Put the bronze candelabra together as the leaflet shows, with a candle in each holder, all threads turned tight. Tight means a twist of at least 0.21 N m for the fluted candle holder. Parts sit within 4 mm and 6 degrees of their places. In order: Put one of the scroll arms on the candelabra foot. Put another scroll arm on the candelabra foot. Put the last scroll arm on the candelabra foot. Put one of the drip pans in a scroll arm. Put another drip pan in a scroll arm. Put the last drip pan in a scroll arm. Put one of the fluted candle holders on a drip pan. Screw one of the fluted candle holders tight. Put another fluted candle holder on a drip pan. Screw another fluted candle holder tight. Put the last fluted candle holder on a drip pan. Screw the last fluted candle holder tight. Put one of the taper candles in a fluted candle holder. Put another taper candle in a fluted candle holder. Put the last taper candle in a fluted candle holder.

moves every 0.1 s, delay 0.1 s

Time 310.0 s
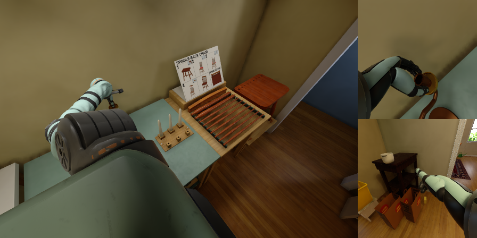C550 R662611130556567549566500425000t554581567i519568588m504570594e549596124 L397645402500600498574498432035t513485605i520437605m505437605e413592313 E554550

L500499500500445502500
L501499500500445503500
L501499500499445503500
L502499500498455502500
L504499499498478501500
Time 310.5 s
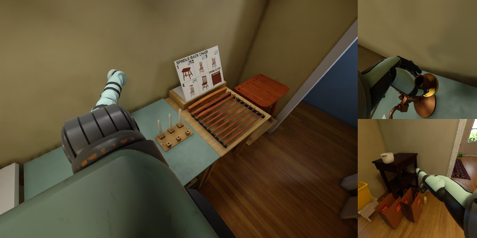C550 R662611130556567549566500425000t554581567i519568588m504570594e549596124 L396645402499600499597501524035t513485605i520437605m505437605e436591336 E554550

L503498498499494500500
hold
L500499498
Lt500494500i500505500m500505500
hold
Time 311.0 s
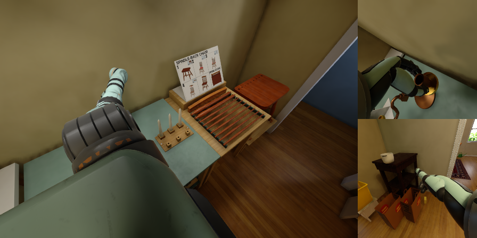C550 R662611130556567549566500425000t554581567i519568588m504570594e549596124 L397645402499600498596501529033t513484605i520438605m505438605e437590338 E554550

Li500505500m500505500
Lt500500499i500505500m500505500
Lt500499500i500501500m500501500
Lt501494499i500502499m500502499
Lt501489498i499503499m500503498
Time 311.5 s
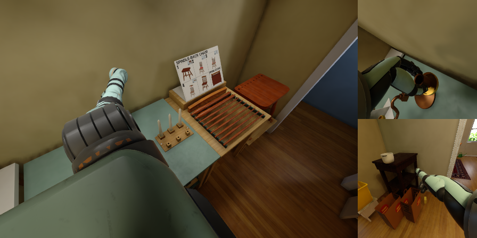C550 R662611130556567549566500425000t554581567i519568588m504570594e549596124 L397645402499600498596501529026t513481605i520443606m505442606e437590338 E554550

hold
L500499501500510500500i499504499m500504499
L499498500500532500500i500505499
L500498499500548499500m500505499
L500498499499554498500e453502453
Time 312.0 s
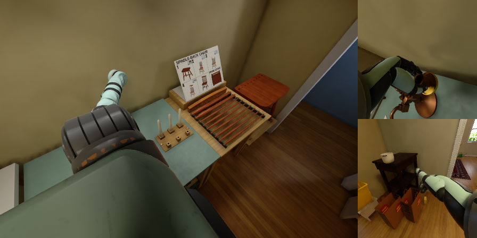C550 R662611130556567549566500425000t554581567i519568588m504570594e549596124 L397645402498600498599501488024t513479604i520443605m505442605e427597325 E554550

L500498499499555498500
L500499500500555498500
L501499501500555497500
L502498500499555497500
L501498500500554498500
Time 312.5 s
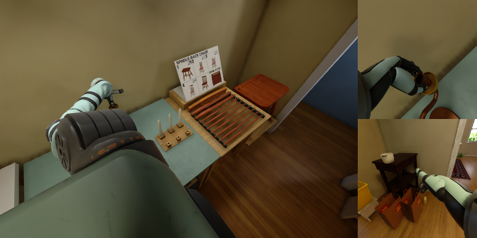C550 R662611130556567549566500425000t554581567i519568588m504570594e549596124 L398645402499600496539497408023t514479604i521443605m505443605e408587310 E554550

L499498501500553498500
L498498501500551498500
L500498502500549498500
L501498502501545498500t498492498
L502498501501528498500
